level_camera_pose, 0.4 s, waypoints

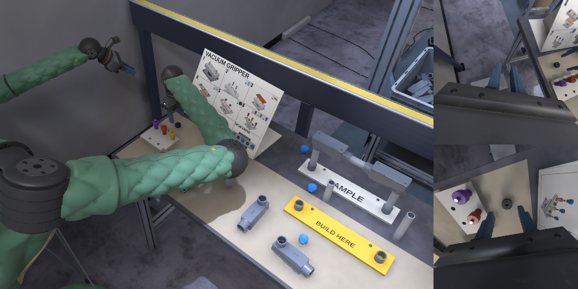R -169 1091 1207, 0 100 -1, 69 1 73, 50. L -375 996 1406, 66 70 26, 37 -1 -93, 19. Camera 1153, 0 72 69, 100 0 0
R458773552500600499569501573050 L406749601566570526537499407019

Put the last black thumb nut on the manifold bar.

R458776553500600500568500574050
